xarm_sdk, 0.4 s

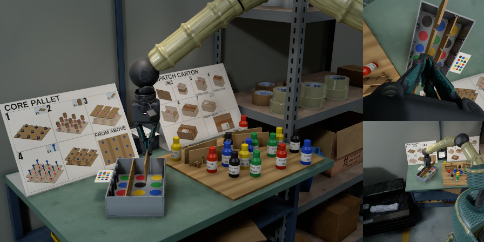R 894 -77 155, -1 0 -100, 93 36 -1, 3. Base. Camera 368 1042 670, 33 -88 -33, -94 -35 0
arm.set_servo_cartesian([894.4, -77.4, 155.2, -179.2, -0.2, 110.9])
arm.set_gripper_position(24)
base.move(0.0, 0.0, 0.0)

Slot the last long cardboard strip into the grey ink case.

arm.set_servo_cartesian([896.5, -64.4, 137.9, -179.6, -0.4, 111.0])
arm.set_gripper_position(0)
